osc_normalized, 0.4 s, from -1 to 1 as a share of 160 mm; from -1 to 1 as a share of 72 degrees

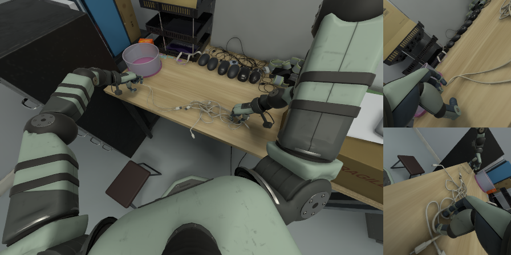R 348 -329 765, -3 -2 -100, 66 75 -3, 12, tips 13 22 105, 13 56 105, 5 37 62, -8 33 56. L 698 71 786, 8 -24 -97, -54 80 -25, 22, tips 13 -15 91, 14 -63 92, 5 -37 62, -8 -34 55. Camera 116 -22 1286, 45 -16 -88, -33 -94 0

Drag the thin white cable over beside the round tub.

[0.000, 0.000, 0.000, 0.000, 0.000, 0.000, 0.70, 0.000, 0.000, 0.000, 0.000, 0.000, 0.000, 0.000, 0.000, 0.000, 0.000, 0.000, 0.000, -0.002, -0.006, 0.023, 0.000, 0.000, 0.000, 0.48, 0.000, 0.000, 0.000, 0.000, 0.000, 0.000, 0.000, 0.000, 0.000, 0.000, 0.000, 0.000]
